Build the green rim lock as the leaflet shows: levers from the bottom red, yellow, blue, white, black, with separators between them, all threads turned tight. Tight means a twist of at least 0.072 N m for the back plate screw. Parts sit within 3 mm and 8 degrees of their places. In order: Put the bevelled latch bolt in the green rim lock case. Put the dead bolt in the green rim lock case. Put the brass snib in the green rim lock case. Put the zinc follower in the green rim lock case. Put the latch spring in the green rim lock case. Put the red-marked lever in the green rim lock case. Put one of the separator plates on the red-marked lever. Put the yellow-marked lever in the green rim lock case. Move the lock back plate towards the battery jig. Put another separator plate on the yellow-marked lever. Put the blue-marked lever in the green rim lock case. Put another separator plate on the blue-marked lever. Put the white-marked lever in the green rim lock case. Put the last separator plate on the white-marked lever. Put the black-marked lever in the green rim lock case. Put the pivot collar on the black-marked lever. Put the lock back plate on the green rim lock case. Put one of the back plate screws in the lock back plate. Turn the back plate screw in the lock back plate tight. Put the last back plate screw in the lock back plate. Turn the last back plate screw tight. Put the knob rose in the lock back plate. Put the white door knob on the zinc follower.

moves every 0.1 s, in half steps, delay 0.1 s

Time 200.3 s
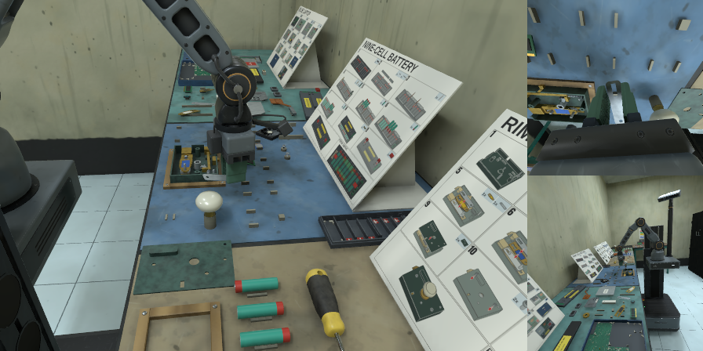C531 R490594406500600505544504411021e435483386

R463500538512440497500
R461500539511440495500
R459498540510440493500
R458498541511438495500
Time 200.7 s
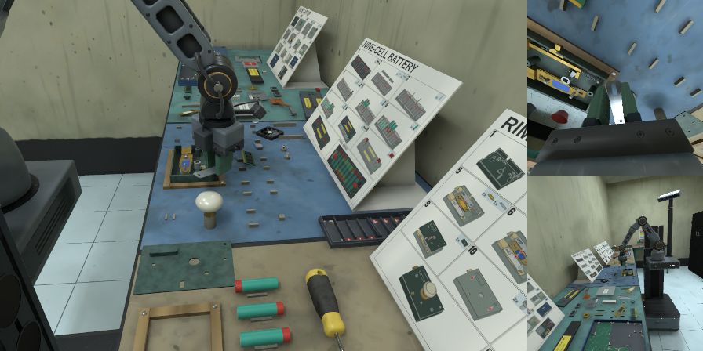C531 R482594415498599512580509441021e431481388

R455500545512438492500
R451500548513440491500
R447500550512444489500
R447504550510448490500
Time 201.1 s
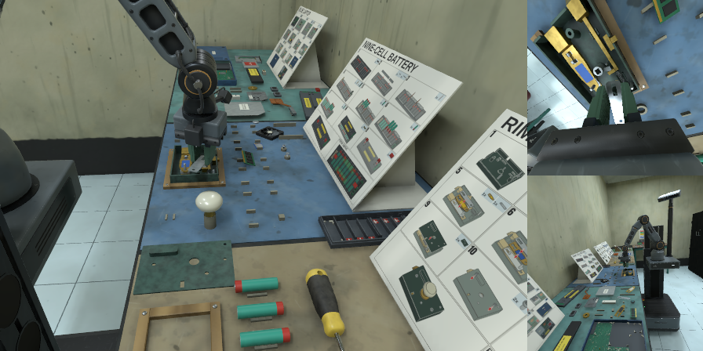C531 R472594425497598520599506485021e427479391

R461508539507462493500
R477508523505478497500
R490506510503490498500
R497502502
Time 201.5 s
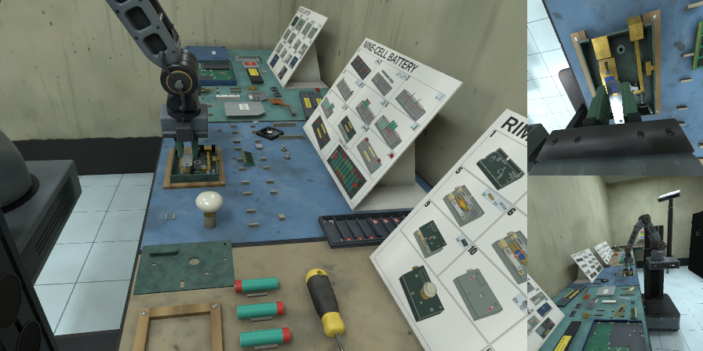C531 R463595433496597524599500515021e424478394

hold
hold
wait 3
R496500512
R491502526
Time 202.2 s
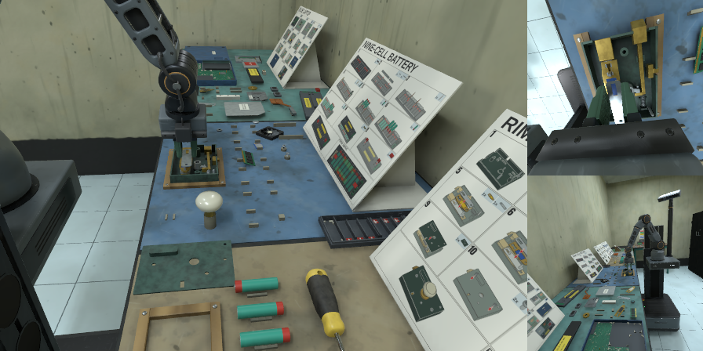C531 R462596434496597525599500516021e424478394

R489504530
R491502526
R496502515
R498504504
